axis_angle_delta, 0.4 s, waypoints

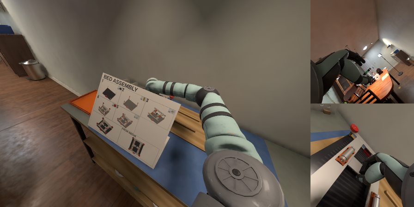R 601 -512 43, 0 0 -100, 40 -92 0, 12, tips 12 28 103, 19 55 105, 5 51 105. L 567 387 452, 79 22 -57, -55 -15 -82, 43, tips 13 -11 104, 20 -67 106, 5 -67 105. Base. Head -42 28. Camera 171 -62 491, 54 -59 -60, -66 -74 14

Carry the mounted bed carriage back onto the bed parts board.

right position: -0.1 0.0 -0.6; rotation: -0.86 -0.52 -0.02 0.2; gripper: 0.0; thumb: 0.3 2.0 -0.9; index: 0.0 -0.9 -0.3; middle: -0.1 -0.8 -0.3
left position: -0.1 0.0 0.0; rotation: -0.95 -0.31 0.00 0.1; gripper: 4.3; thumb: 0.0 0.0 0.0
base: 0.0 0.0 0.0
